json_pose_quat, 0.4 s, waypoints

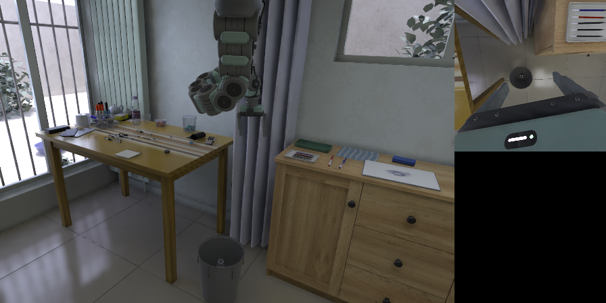R 479 -73 932, 6 -9 -99, -22 -97 7, 110. Base. Camera -907 -78 1333, 94 9 -34, 10 -99 4
{"arm": {"position": [0.479, -0.073, 0.932], "rotation": [0.041, 0.993, -0.108, 0.033], "gripper": 0.110}, "base": [0.000, 0.000, 0.000]}

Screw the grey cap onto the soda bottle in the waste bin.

{"base": [0.080, 0.012, 0.048]}
